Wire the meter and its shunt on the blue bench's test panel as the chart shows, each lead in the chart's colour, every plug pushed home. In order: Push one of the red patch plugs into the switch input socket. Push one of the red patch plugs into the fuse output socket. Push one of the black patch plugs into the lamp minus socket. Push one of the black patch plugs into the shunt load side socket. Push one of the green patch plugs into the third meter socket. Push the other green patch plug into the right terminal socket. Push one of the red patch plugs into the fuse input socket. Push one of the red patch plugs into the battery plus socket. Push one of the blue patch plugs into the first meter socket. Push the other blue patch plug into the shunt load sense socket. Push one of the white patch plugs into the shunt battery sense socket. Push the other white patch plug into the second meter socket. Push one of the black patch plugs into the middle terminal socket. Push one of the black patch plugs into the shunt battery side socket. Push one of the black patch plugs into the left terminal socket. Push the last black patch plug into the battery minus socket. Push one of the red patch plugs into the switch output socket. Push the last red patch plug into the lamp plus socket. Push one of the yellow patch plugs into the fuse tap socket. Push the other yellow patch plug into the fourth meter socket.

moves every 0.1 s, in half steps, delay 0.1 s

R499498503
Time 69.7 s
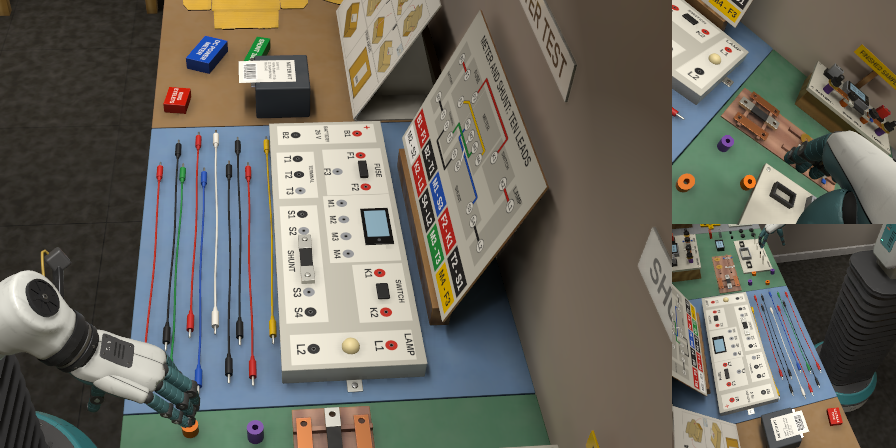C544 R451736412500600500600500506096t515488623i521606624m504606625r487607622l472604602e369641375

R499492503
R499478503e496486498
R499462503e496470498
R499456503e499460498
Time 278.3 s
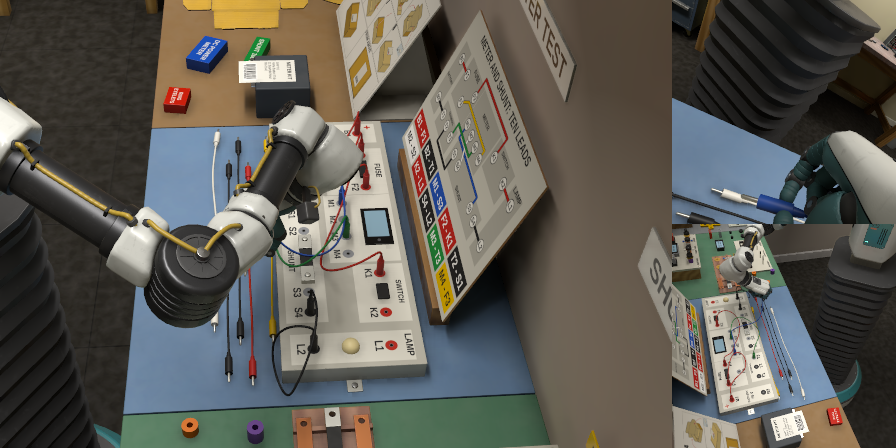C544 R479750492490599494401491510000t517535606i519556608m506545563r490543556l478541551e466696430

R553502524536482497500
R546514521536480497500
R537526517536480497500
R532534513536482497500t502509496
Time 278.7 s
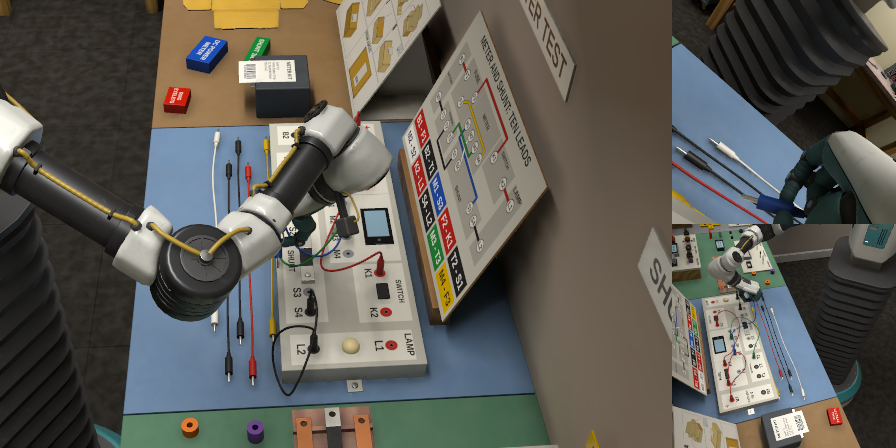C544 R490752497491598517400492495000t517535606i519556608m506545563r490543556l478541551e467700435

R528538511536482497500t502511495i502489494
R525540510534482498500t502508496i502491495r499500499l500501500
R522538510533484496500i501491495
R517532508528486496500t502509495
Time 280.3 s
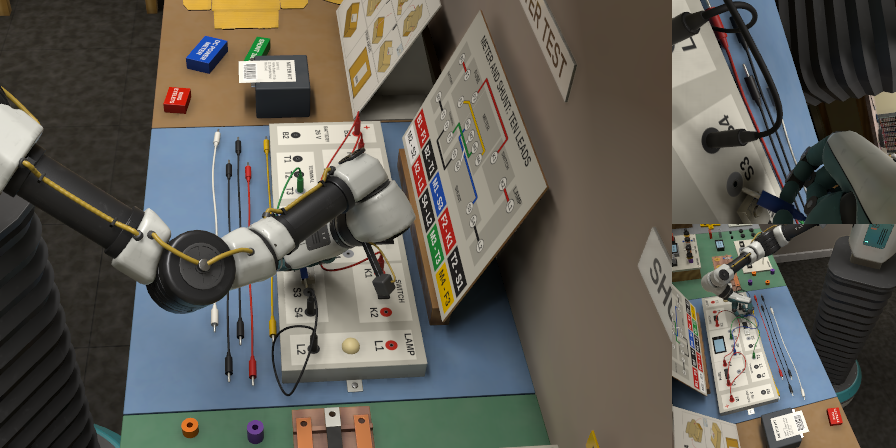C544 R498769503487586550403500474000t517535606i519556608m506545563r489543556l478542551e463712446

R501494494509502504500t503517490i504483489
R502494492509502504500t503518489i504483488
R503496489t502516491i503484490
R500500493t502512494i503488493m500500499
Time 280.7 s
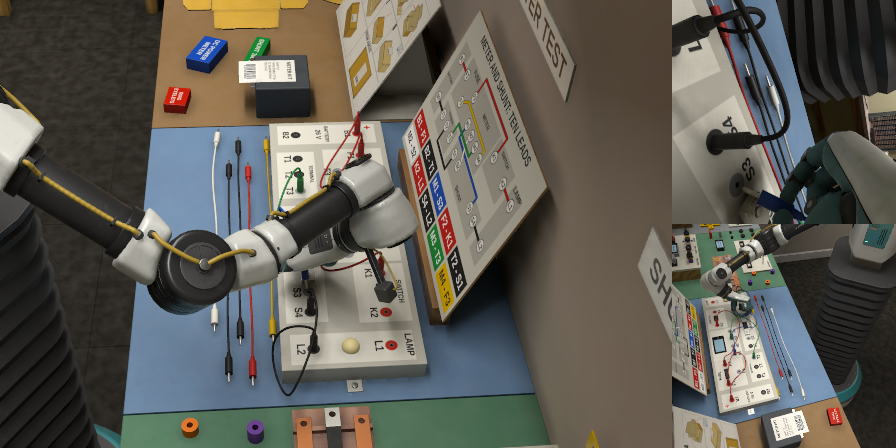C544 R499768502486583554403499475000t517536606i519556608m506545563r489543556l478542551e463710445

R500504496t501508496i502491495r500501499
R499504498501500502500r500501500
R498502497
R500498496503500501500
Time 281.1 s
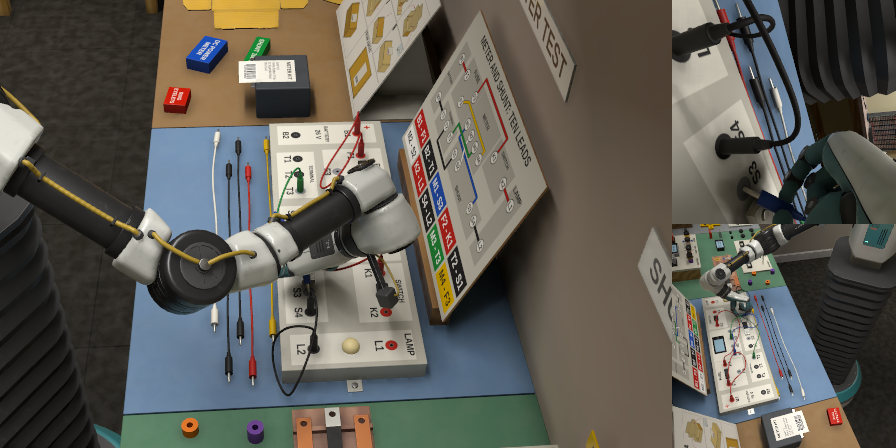C544 R499769501485582555403499475000t517535606i520556608m506545562r490544555l478542551e463711445

R501496490503502501500t501510495i500489494m500500501
R502494487505502504500t502512494i501488492
R502494485509502506500t502514492i502486491
R503494482511500507500t503516491i503485490
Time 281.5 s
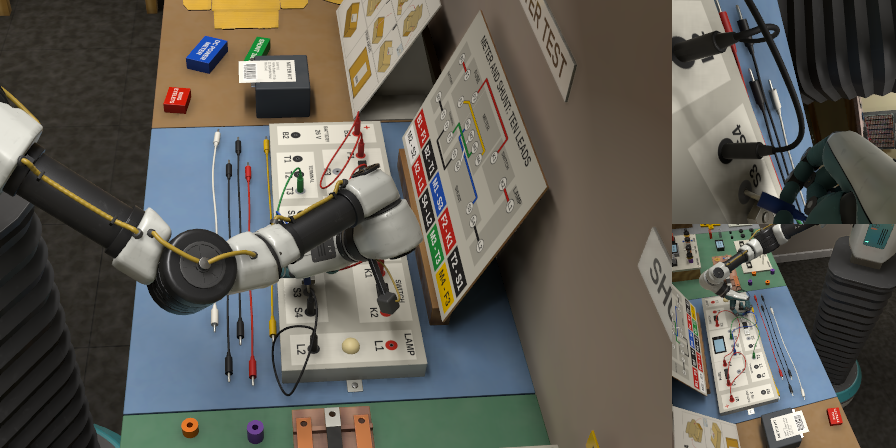C544 R500768500484581557403498476000t517535606i519556608m506545563r490544556l478542551e464710444

R502494480510500508500t504518490i504483489
R503496479509500506500i504482488
R503500479509500506500i504482487
R502502485506498506500t503519489
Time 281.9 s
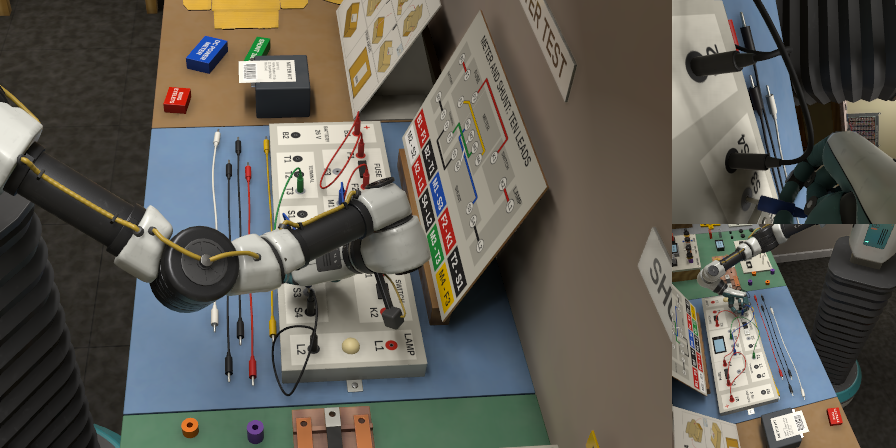C544 R500768497480576562403495476000t517535606i518556609m506545563r490544556l478542551e465708444

R499502491505498504500
hold
R496498498
hold
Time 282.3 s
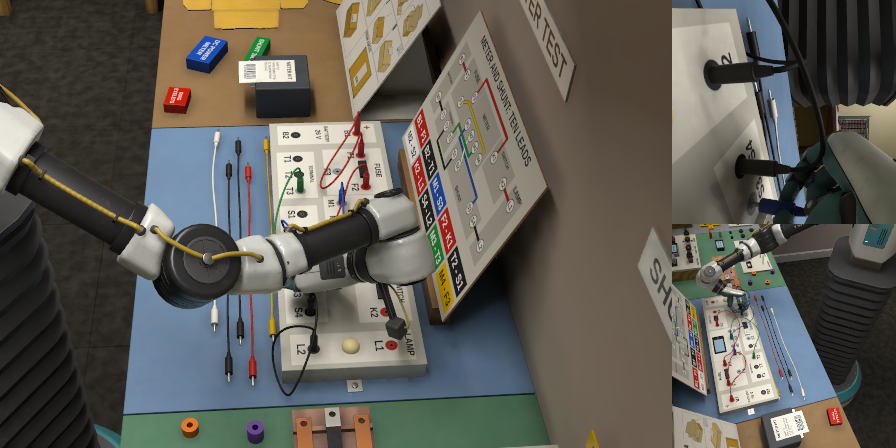C544 R501768495478573565404493475000t516535606i518556609m506545563r490544556l478542551e465708445

hold
R498500497504500502500t505526482i506475480r500499500
R498502497508500505500t506528479i507474477
R498504497506502506500i507473476
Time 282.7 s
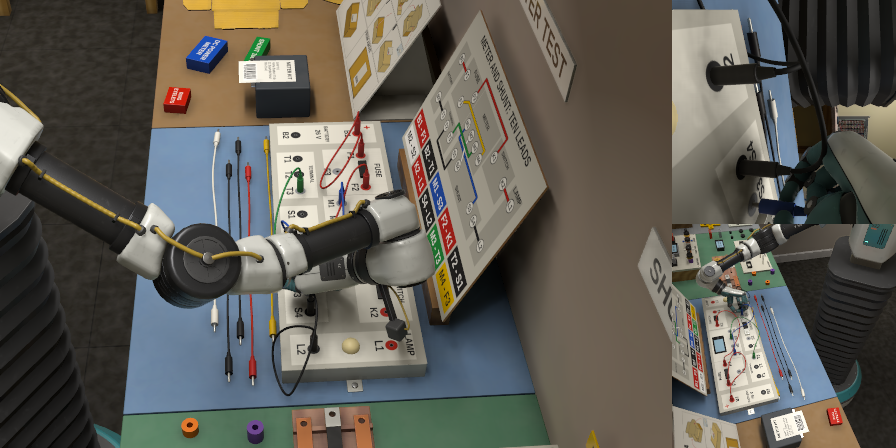C544 R501768495477572566404493475000t516536606i518556609m506545563r490543556l478542551e465708445

R496502498500502504500t506529479
R494504499498502504500
R493504500498502504500t506529478
hold
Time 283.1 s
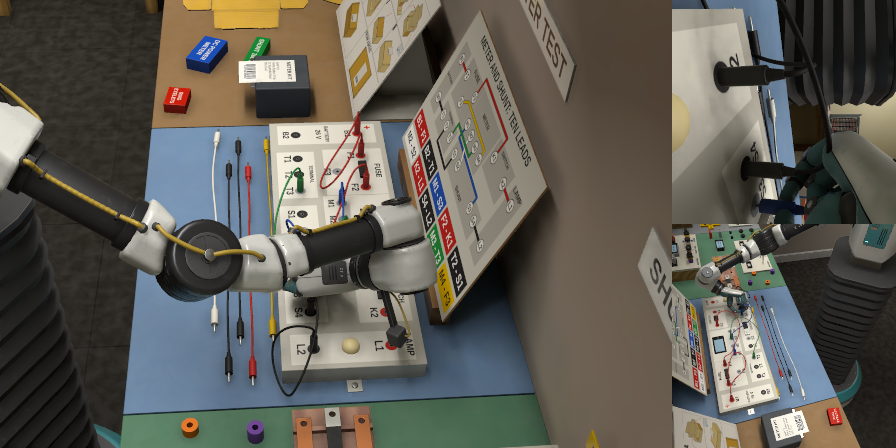C544 R501769495476570567404490476000t516536606i518557609m506545563r490543556l478542551e465709448

hold
hold
R493510497497512507500
R494518494497522511500
R494522494497530511500
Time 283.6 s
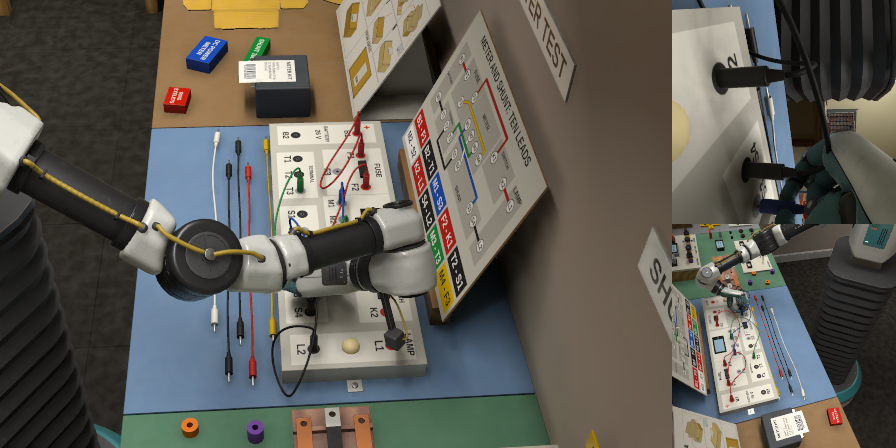C544 R501769495477570568403487480000t515537606i518557609m506545563r490543556l478542551e465709448

R492520495498530508500
R492520495498532504500
R492524495499532503500
R491524496498530501500
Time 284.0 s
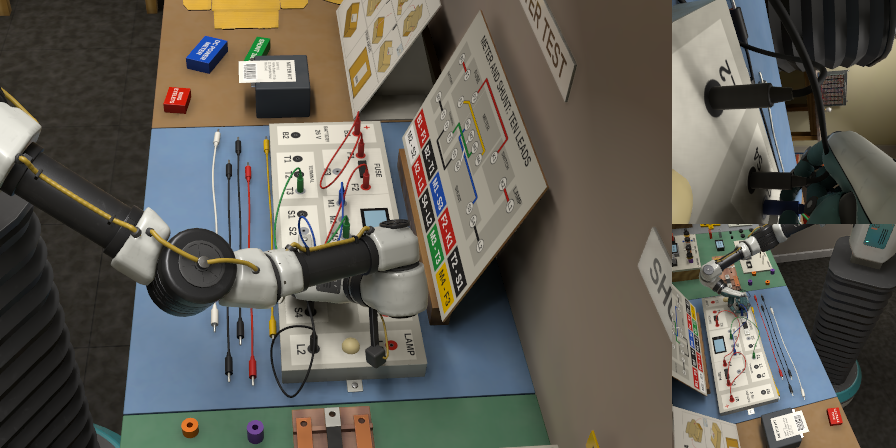C544 R502771495488570571401484500000t512538605i518558609m506545563r490543556l478542551e464708442

R491522496498526501500t510527480i507470475
R491518496498518501500
hold
hold
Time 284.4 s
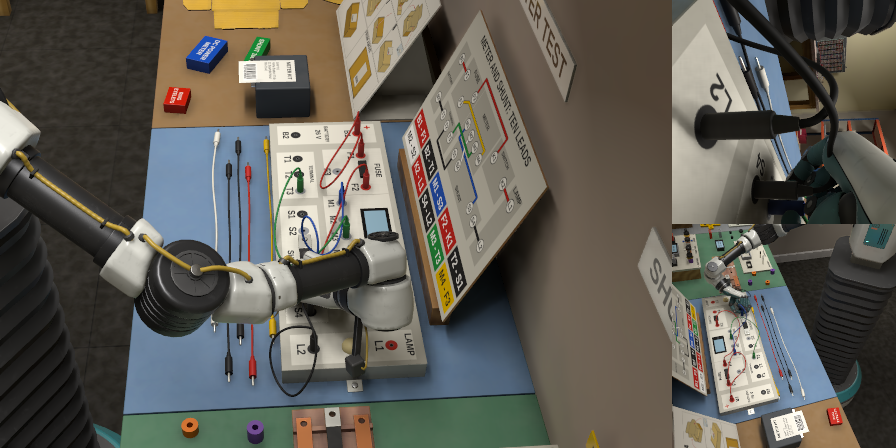C544 R502772495499570572402483514000t511538605i518558610m506545563r490543556l478542551e463705433

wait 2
R492510498t511524483i507473477m500500501r500500501l501499501
R492506498t509513493i504484488m500499505r500498503l500500502
R492502495t507498499i501499496m500499509r500498505l501497505
R493498488t506493502i500506498m500501508r500498508l501498507
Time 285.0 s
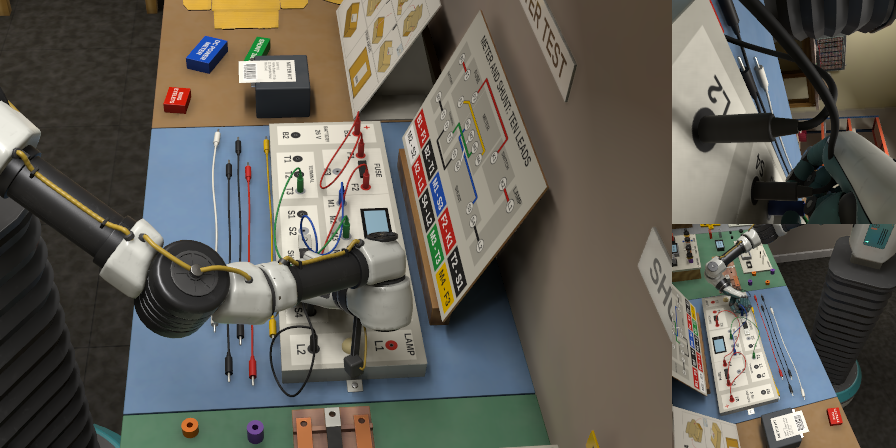C544 R502772495499570572403483515000t511538605i518558610m506545564r490542557l478542552e463704432

R492486479t506492502i499507499m500500507r500499508l501498506
R491468475i499506500r500500506
R492446472t501498500i500502500
R494434475498502501500l500500501
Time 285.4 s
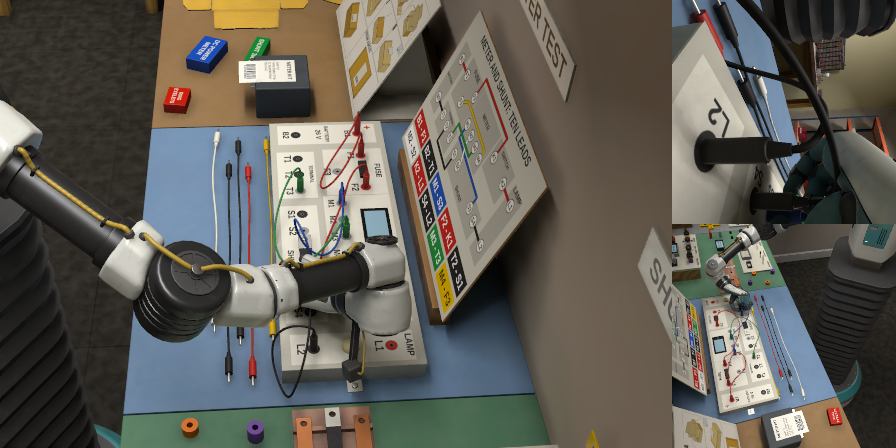C544 R501770491499570571403483515009t518530607i518564608m507544574r490540566l479539559e463700427

R501436494495510510500t499501499i500499500r500500499
R508452514488518519500r500500499
R514462527487524525500
R516464530485526526500
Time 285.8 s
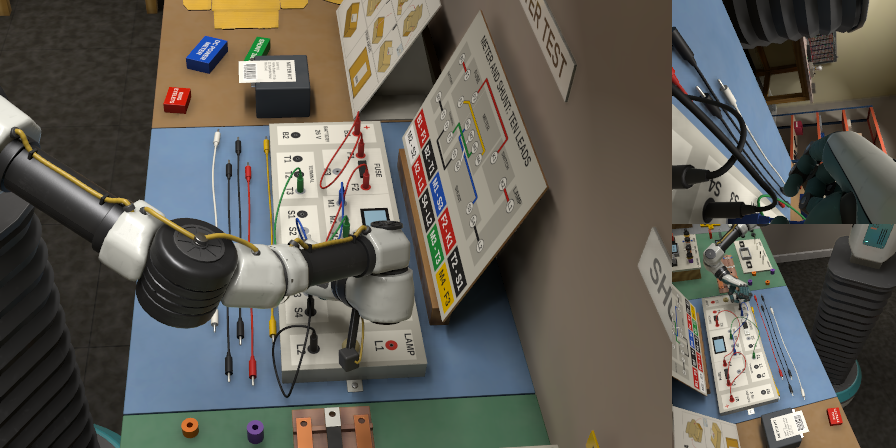C544 R501760489499573569405478522008t518530606i518564607m507544574r490540566l478539560e467686423

R516464530484528527500
R516466533483528525500
R515470535483528522500
R514474538484530519500
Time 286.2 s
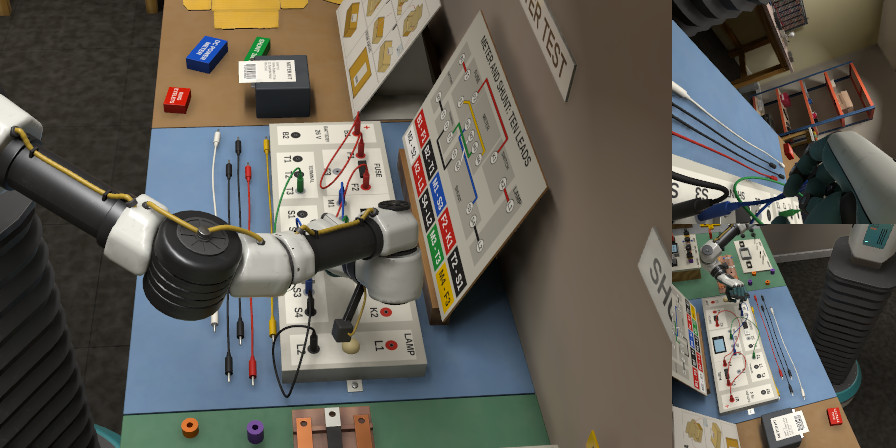C544 R505754495497580560416465542008t517530606i518564607m507544574r490540566l478539560e468685425

R516478544486532518500
R515482547487532517500
R513488548487534517500
R513492551488536515500
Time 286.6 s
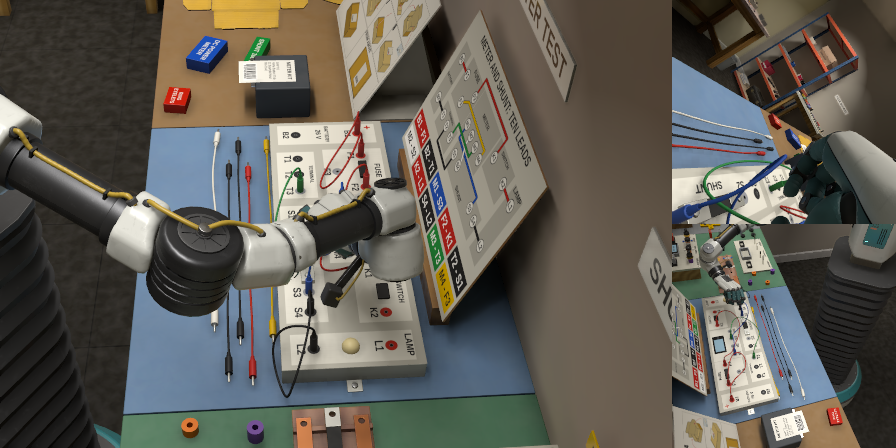C544 R509750502498585552431461561008t517530606i518564607m507544574r490540566l478539560e468685426

R511494552487536513500
R511494552489536512500
R509494549489538512500
R508496547489538509500
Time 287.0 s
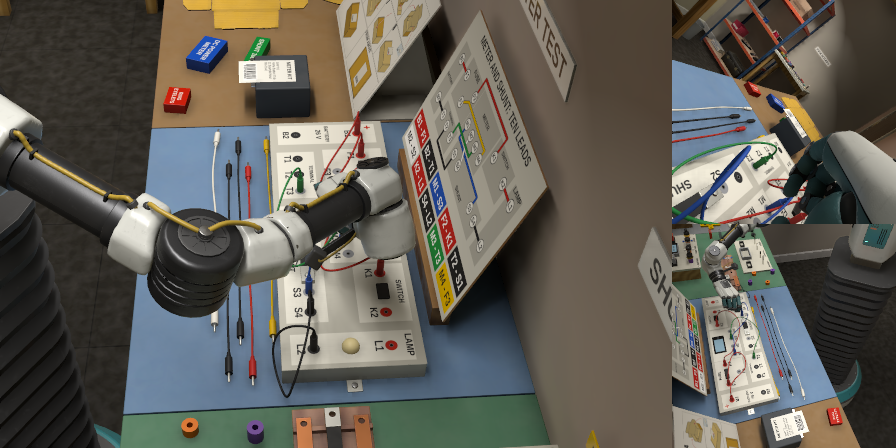C544 R512749512501589545452461579008t517530606i518564607m507544574r490540566l478539560e468686427

R506494543489538509500
R505492542492536510500
R503490538495536510500
R502490534496534509500
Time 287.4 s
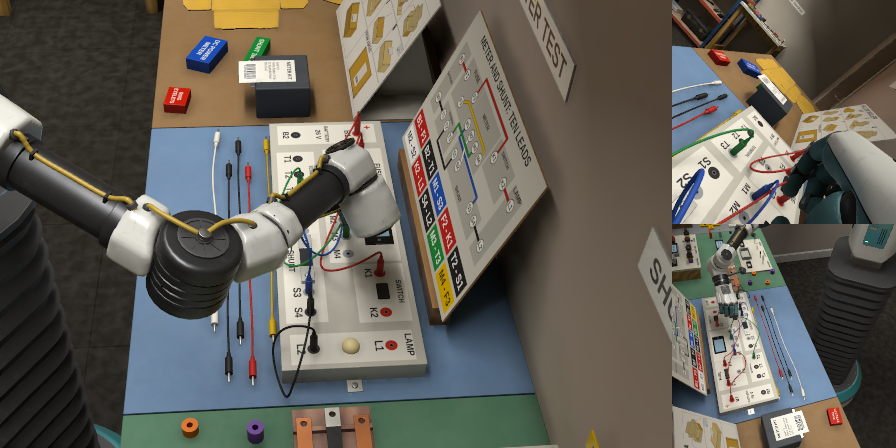C544 R514749520504593537477465591008t517530606i518564607m507544574r490540566l478539560e468687426

R502490527496534509500
R502492522499532510500
R502492518501532509500
R502492515503530508500
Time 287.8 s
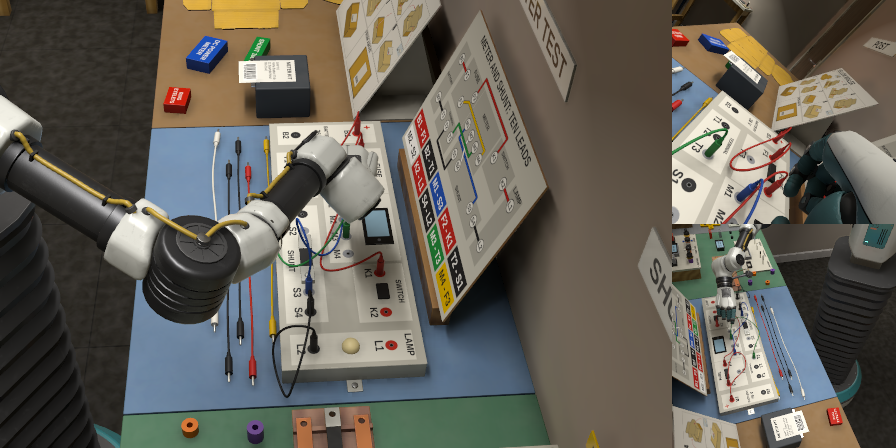C544 R515748526506594534500466594008t517530606i518564607m507544574r490540566l478539560e467689425

R501492513503526508500
R500492512504520507500
R499492510504516507500
R497492507505510504500
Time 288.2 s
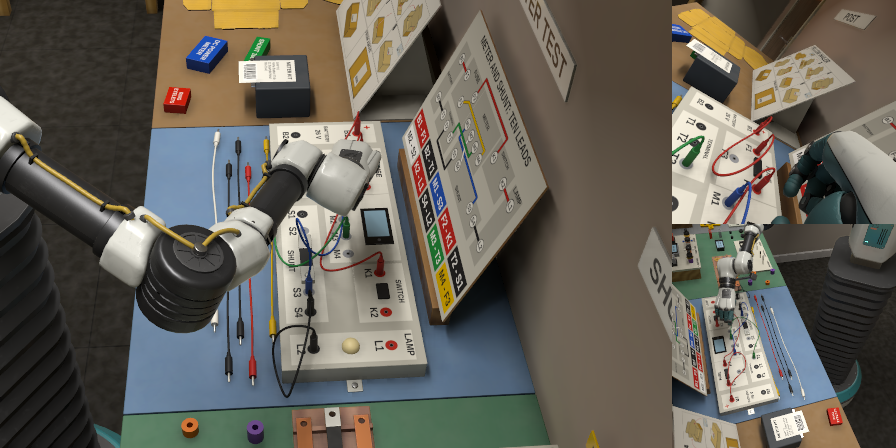C544 R516747528507594535518465592008t517530606i518564607m507544574r490540566l478539560e466691424

R496494505
R497496502500502500500
hold
hold
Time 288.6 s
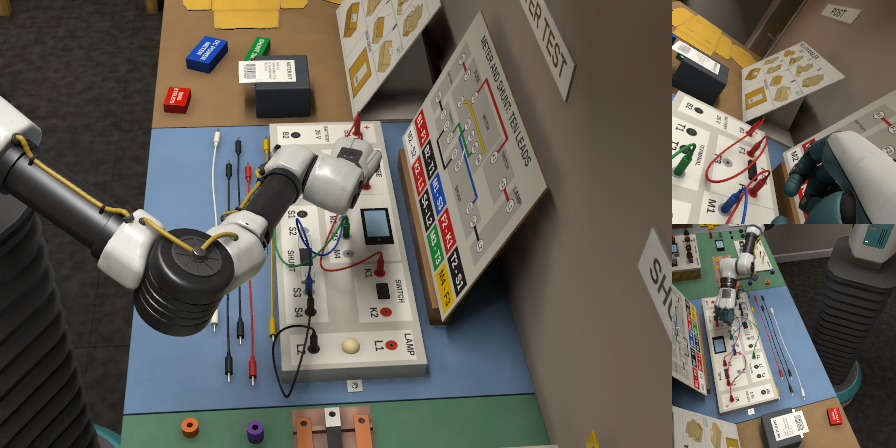C544 R516746529507593536523463590008t517530606i518564607m507544574r490540566l478539560e465692424

hold
hold
hold
R494496501
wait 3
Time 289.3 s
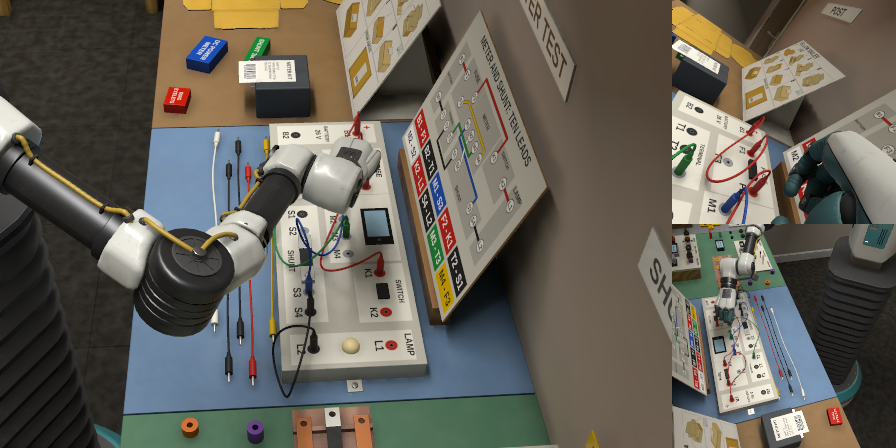C544 R515746529507593536523463590008t517530606i518564607m507544574r490540566l478539560e465692424

B500500501
B500506509
B500516525
B499528542
B499538555
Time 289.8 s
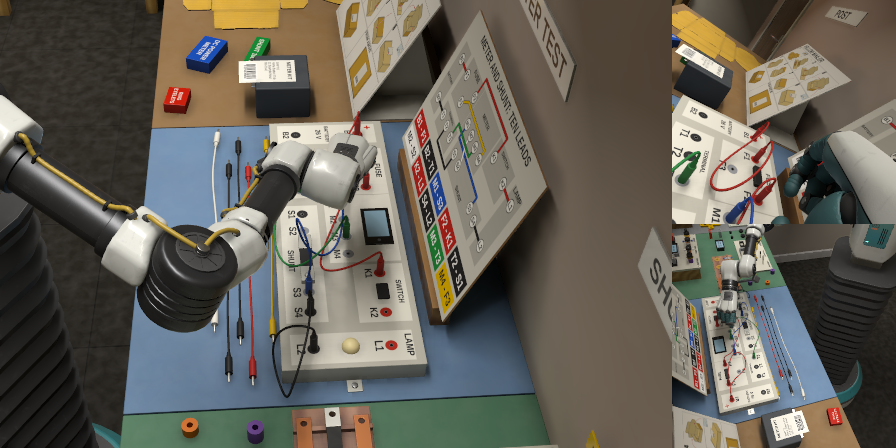C544 R512746535505593537520463591008t517530606i518564607m507544574r490540566l478539560e464692429

B499543563
B499545566
B499543564
B500538556
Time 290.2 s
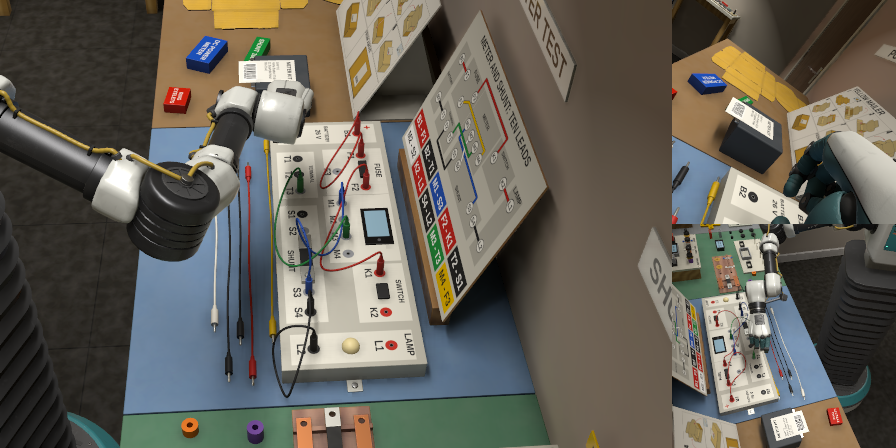C544 R483746571499593536503464593008t517530606i518564607m507544574r490540566l478539560e457692457

B500528544
B499517526
hold
hold
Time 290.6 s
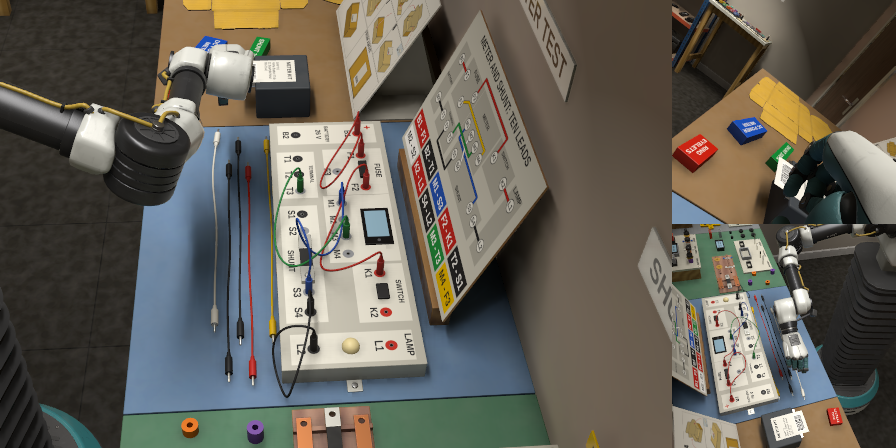C544 R459746593495593536491464593008t517530606i518564607m507544574r490540566l478539560e448692477

hold
hold
hold
hold
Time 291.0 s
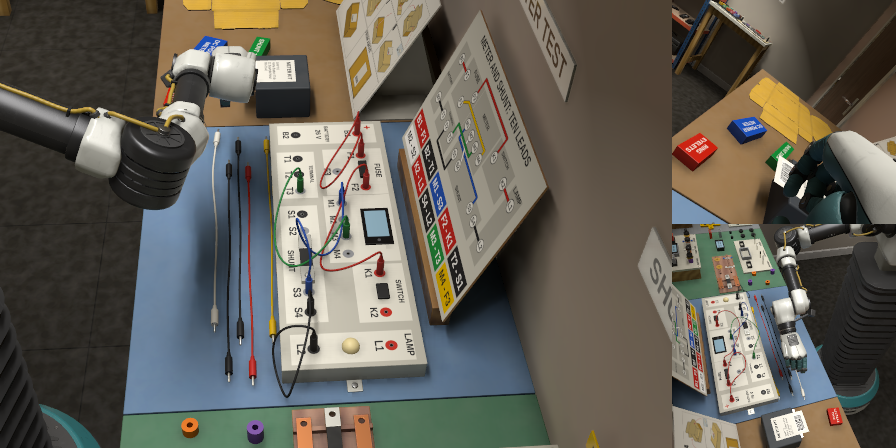C544 R461746592494593536492463593008t517530606i518564607m507544574r490540566l478539560e448692476

hold
R497498499
hold
hold
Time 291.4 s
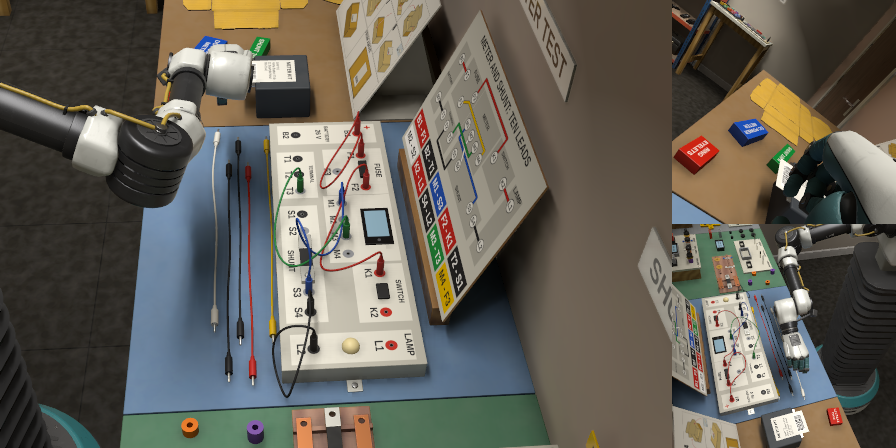C544 R459746592494593536491464593008t517530606i518564607m507544574r490540566l478539560e448692476

hold
R497502502500508504500
R495510503499516510500
R496518505498526515500
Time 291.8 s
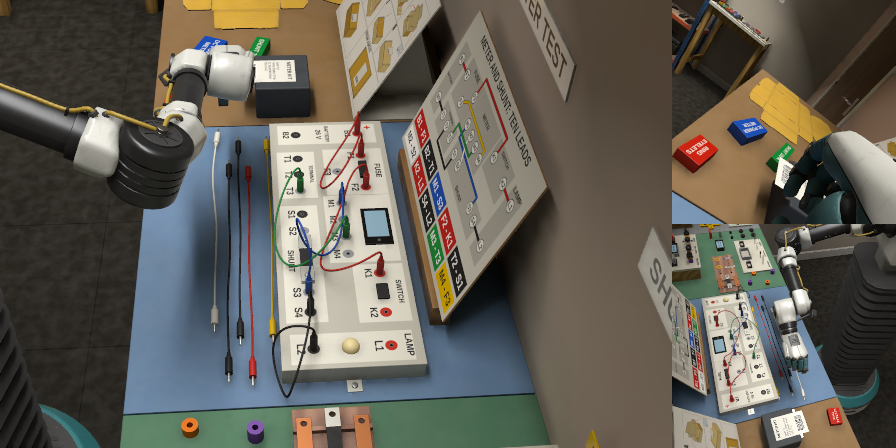C544 R460746592494593536493463593008t517530606i518564607m507544574r490540566l478539560e447693476

R496522505497532518500
R494524506498536520500
R494524506498538520500
R493524504499538517500
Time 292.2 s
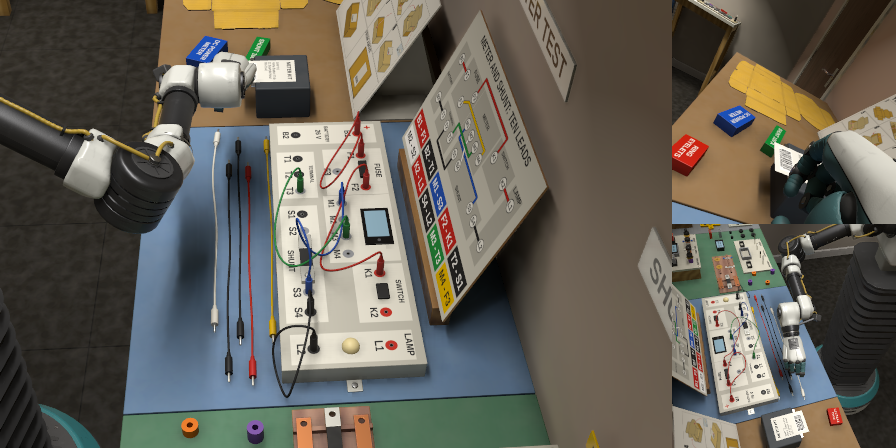C544 R459751593490593536516465593008t517530606i518564607m507544574r490540566l478539560e442704476

R492522503499538517500
R491522501501538516500
R491522501501540516500
R490522499501540516500
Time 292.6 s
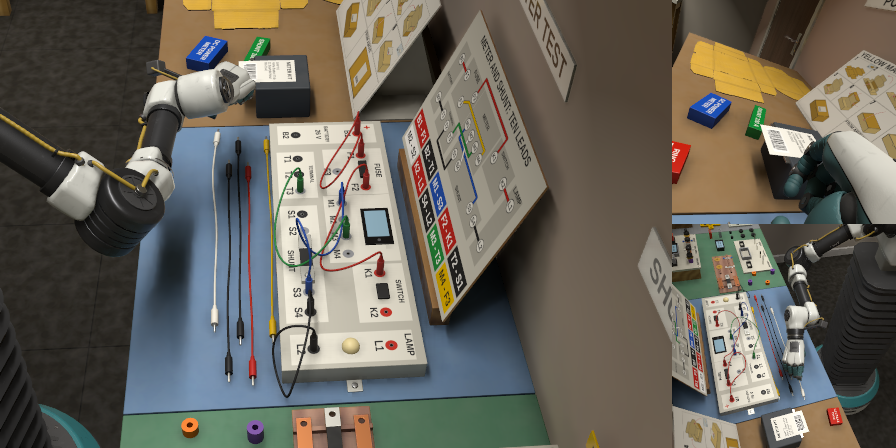C544 R458756594488592538543470585008t517530606i518564607m507544574r490540566l478539560e434716476

R490522499501540516500
R490522499502540515500
R491522496502540515500
R490522495504538514500
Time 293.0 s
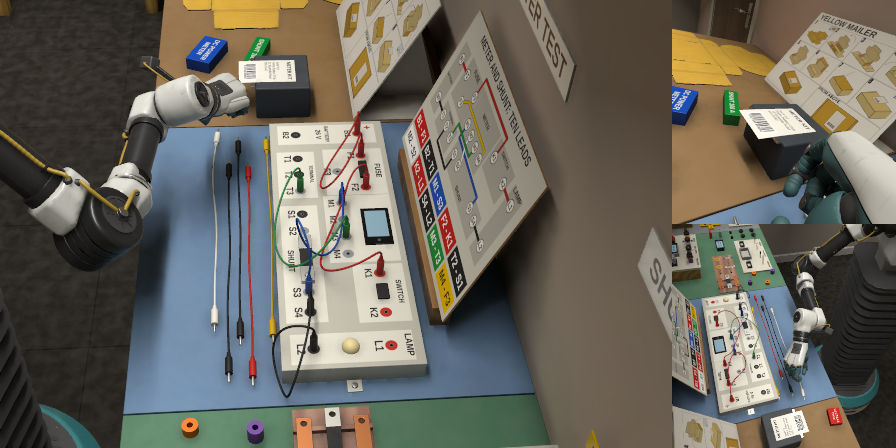C544 R457761594489590542567475570008t517530606i518564607m507544574r490540566l478539560e425726478

R489522497503538512500
R489524497503540512500
R489524497504540514500
R488524496504540514500
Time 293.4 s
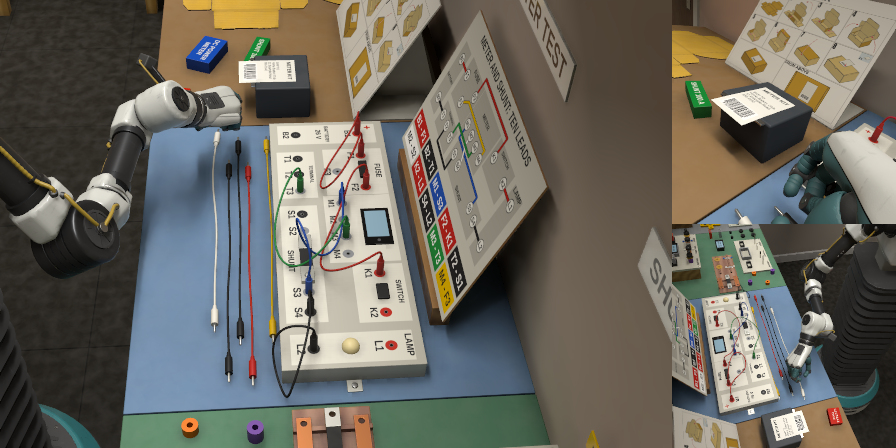C544 R455765593492588547585481549008t517530606i518564607m507544574r490540566l478539560e415734481

R491524496503540512500
R491526496503540512500
R491526496504538514500
R491522496505536511500
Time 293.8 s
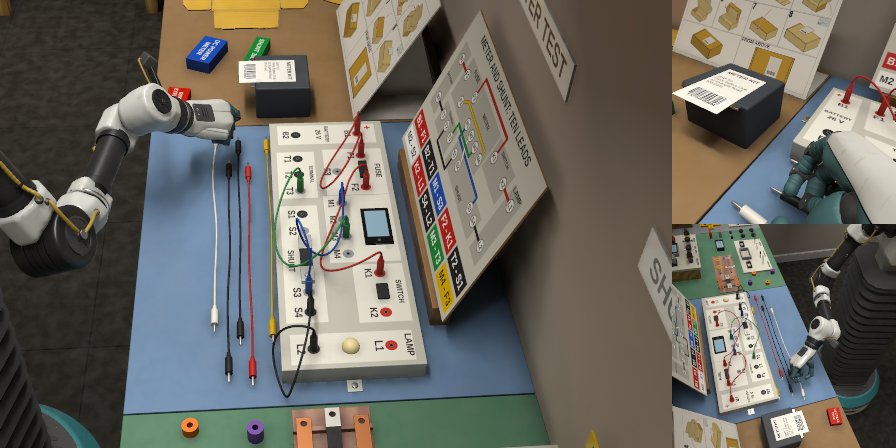C544 R454771592498586550597489523008t517530606i518564607m507544574r490540566l478539560e405740486

R492520495504532510500
R493514497503524508500
R494508499501516506500
hold
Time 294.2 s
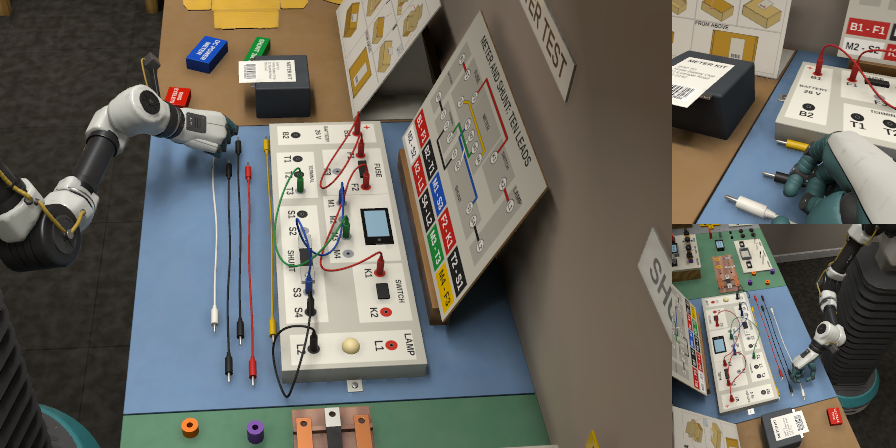C544 R453775592502585553600496502008t517530606i518564607m507544574r490540566l478539560e399742490

R498500501
hold
hold
hold
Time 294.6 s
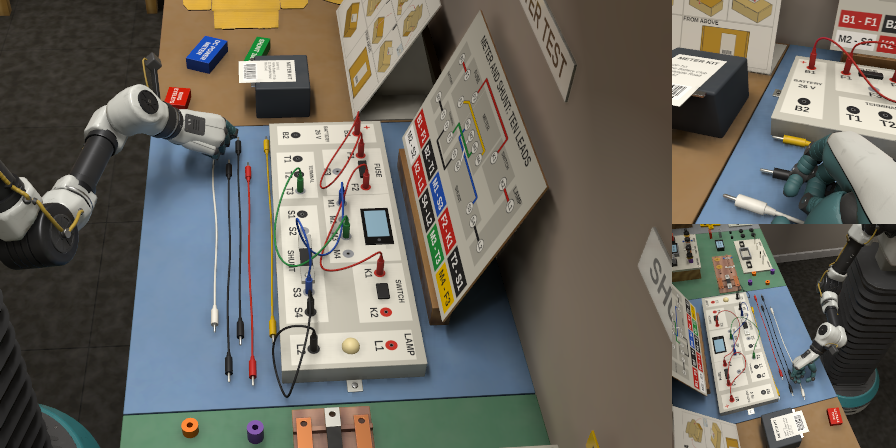C544 R453776592503585553600497498008t517530606i518564607m507544574r490540566l478539560e398743491

hold
R507512522
R513526539500498500500
R511532540
R503528524
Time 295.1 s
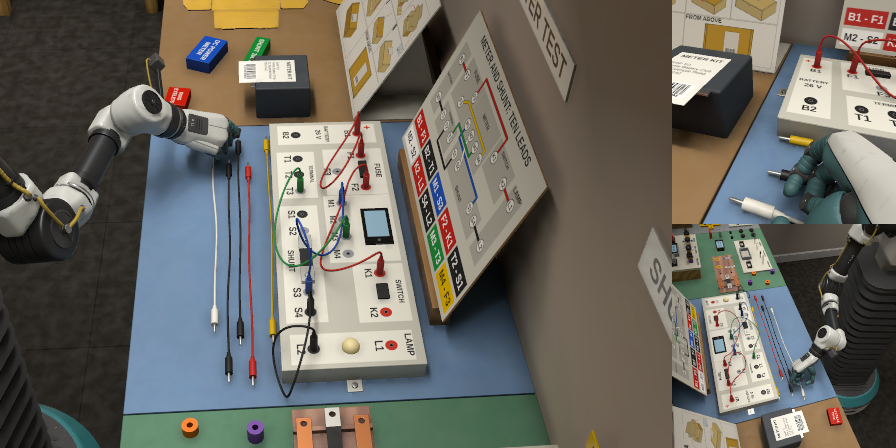C544 R454779595503585553600497499008t517530606i518564607m507544574r490540566l478539560e398743495

R494520509
R491514501
R492506498
hold
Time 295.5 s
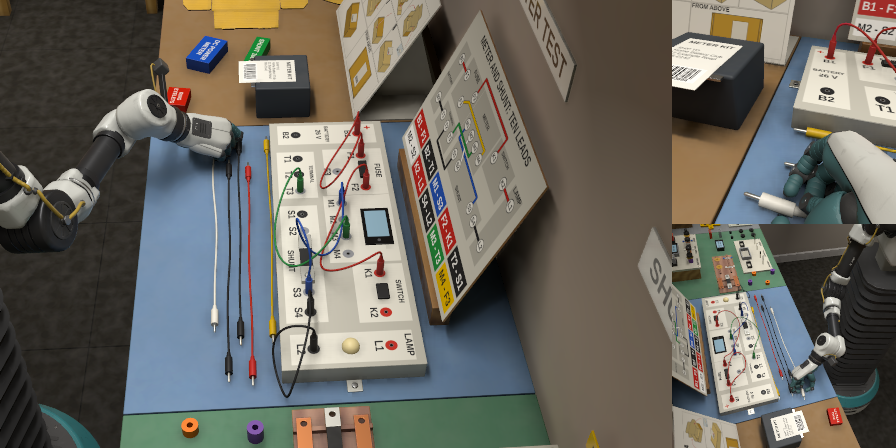C544 R454783598503585553600497499008t518530606i518563607m507544574r490540566l478539560e396743499

hold
Rt499499501
hold
Rt499498502
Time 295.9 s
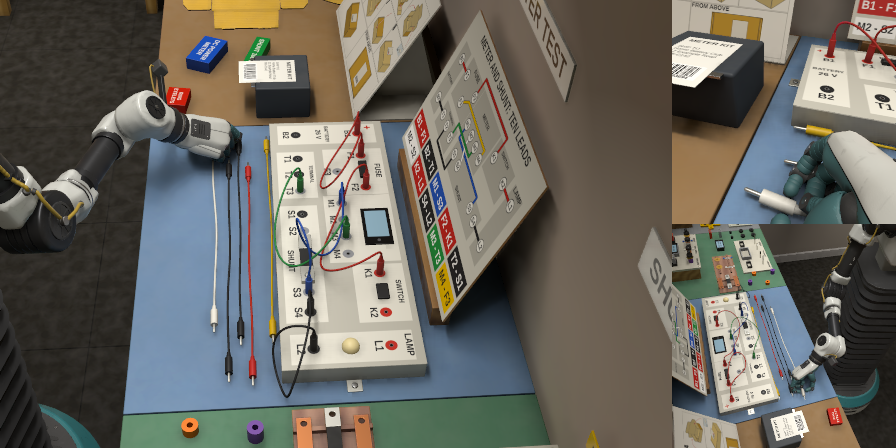C544 R454784598503585553600497499007t518532605i518563607m507544574r490540566l478539560e396743499

hold
Rt499501501i500497500
Rt499504501i500496501
Ri500496500
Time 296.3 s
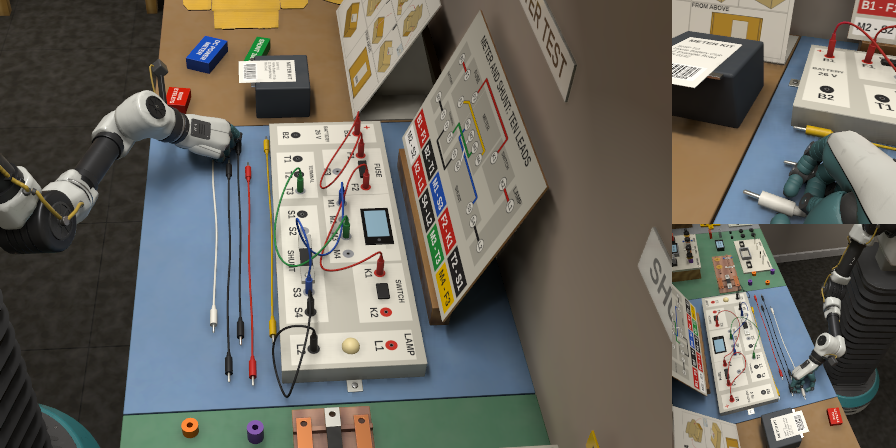C544 R454784598502585553600498499007t518532606i518563607m507544574r490540566l478539560e396743499

Ri500495500
Ri500495500
Rt499501500i500499500
Rt500502498i501497498l501500499
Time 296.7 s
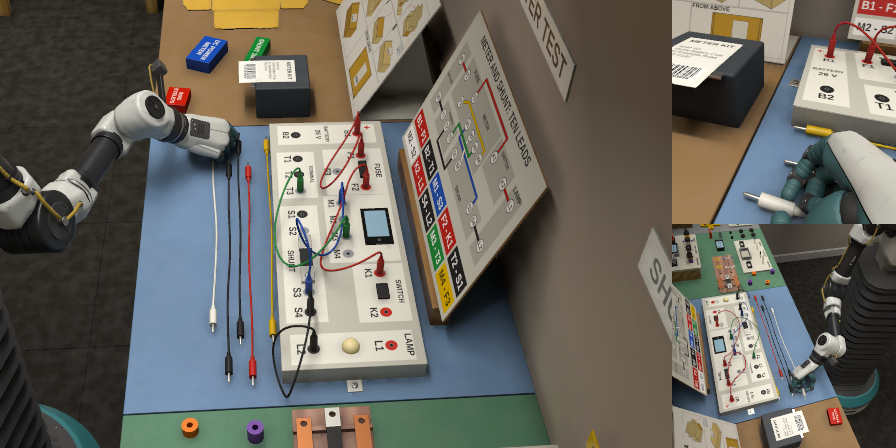C544 R454783598502585553600498499002t518534607i518558608m507544574r490540566l478539560e396743499

Rt500506496i501493496m500500497r500500497l501500497
Rt500509495i502490495
Rm500500497r500500497
Rt500509496m500500497r500500497l501500498
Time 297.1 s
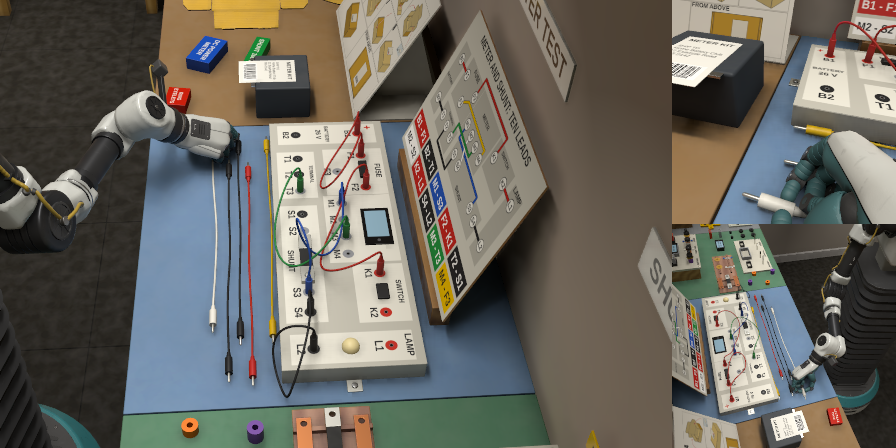C544 R454784598503585553600497499000t519535605i519556607m507544572r490540564l479539557e396743499

R497494499m500500497l501501498
R497486499m500500497r500500497l501501498
R500476500t500508497i501492496m500500497r500500497l500500498
R500468500t500505498i501495498m500500497l500500498
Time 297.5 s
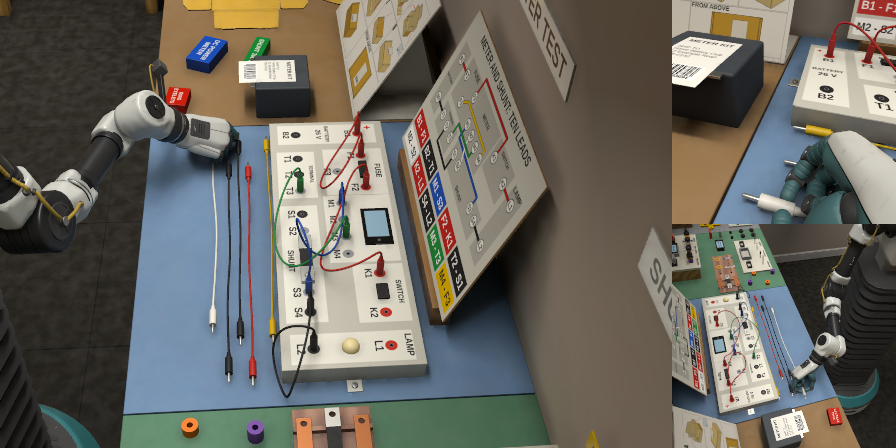C544 R454783598502585553600498499000t518535606i519556608m507544568r490540561l479540555e396743498

R498466501t500503498i501496498m500500497r500501497l500500498
R497470499m500500497l500501498
R497478499m500501498
Ri500496498r500501499l500501499
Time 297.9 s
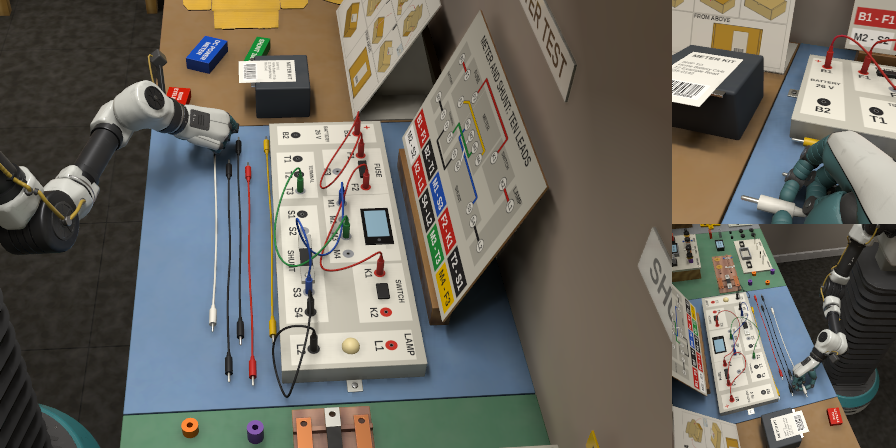C544 R454778598502585553600497499001t518535606i519557608m507544565r490541558l479540552e397743498

hold
hold
hold
R503480486493500497500t501505498i501495497r499501500
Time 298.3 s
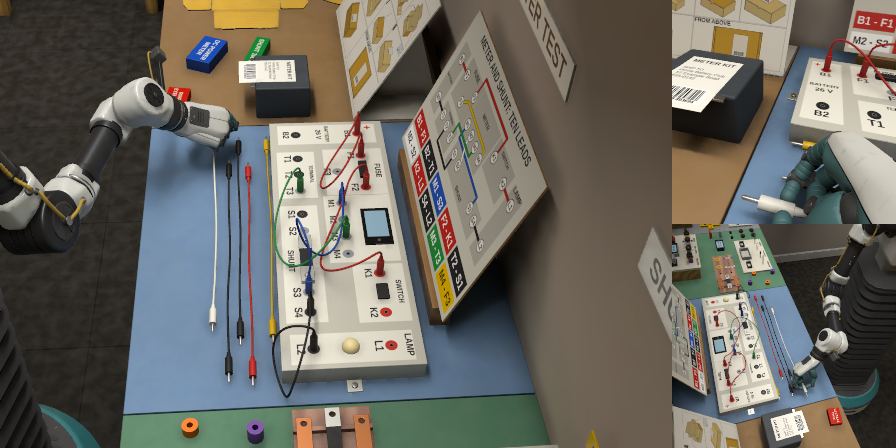C544 R454777598502585553600497499001t518535606i519556608m507545563r490542557l478541551e397742498

R509460469483502496500t501508497i502493496
R518440446474502495500i502492496
R525432430468502494500t500509496r500501499
R536430421465502496500t501510495i501490495m500500499
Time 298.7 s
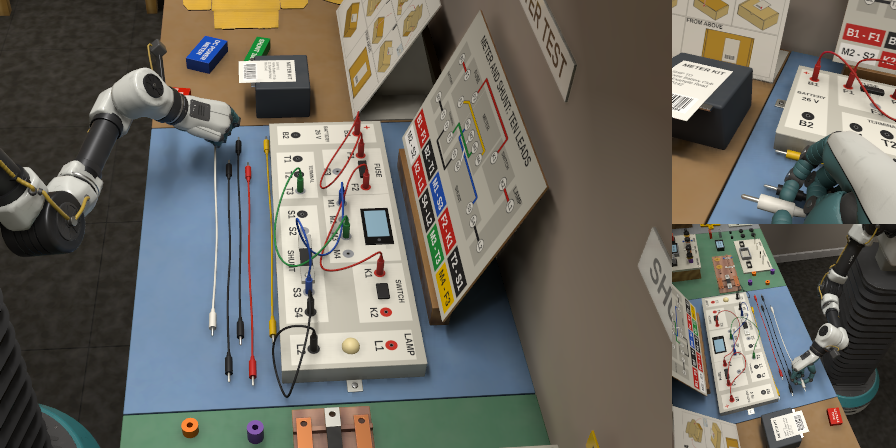C544 R456771593505589545600495499001t518535606i520556608m507545564r490542557l478541551e401741496

R542436420466502498500t501512493i501488493
R550440417464504499500t502514492i502487492
R554446420464504499500t502516491i502485491l500501500
R557448422463504497500t502518490i502484489
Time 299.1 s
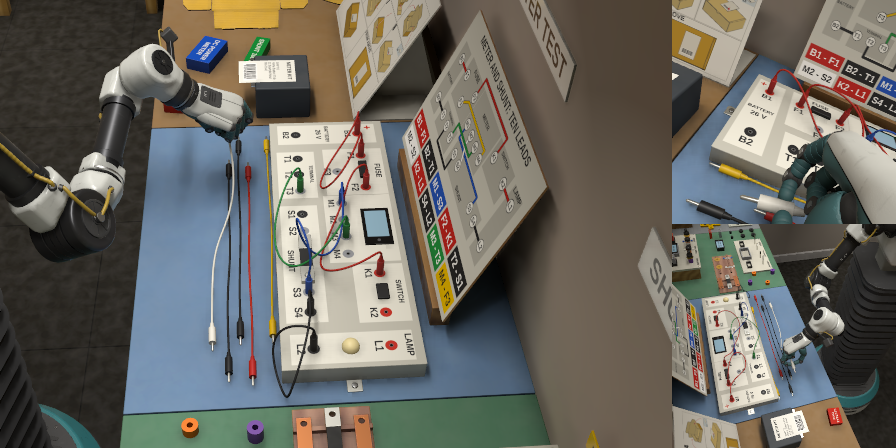C544 R464759576508597523600493499000t518535606i520556608m507545563r490543556l478541551e415734489

R560450423463504497500t503518489
R560454423461506498500t502514492i503487492
R559462421460506497500t502510495i502491495m500501499r500501499l500500499
R558472419460506497500t501508496i501492496
